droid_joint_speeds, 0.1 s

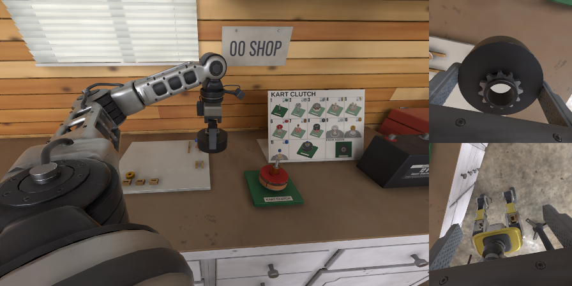R joints 136 28 -84 88 -46 115 -107, 326 -103 433, 0 0 -100, 0 -100 0, 110. L joints 83 79 -67 102 92 -107 -14, 385 424 179, -1 1 -100, -60 -80 0, 101. Torso joints 455. Base. Head 50 33. Camera 98 69 448, 54 64 -54, 77 -64 0

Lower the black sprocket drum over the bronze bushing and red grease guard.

[0.00, 0.00, 0.00, 0.00, 0.00, 0.00, 0.00, 0.00, 0.12, -0.79, -0.01, -0.20, -0.04, -0.12, 0.58, 0.18, 0.000, 0.000, 0.000, 0.00, 0.00, 0.00]
